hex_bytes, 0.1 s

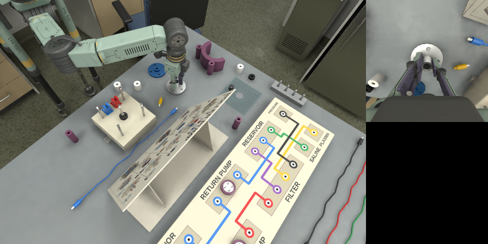R -8 749 582, 0 100 0, -43 0 -90, 21. Base. Camera 783, 2 88 47, 100 -3 0

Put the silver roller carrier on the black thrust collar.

8007FE7C7800800800FD3800800800
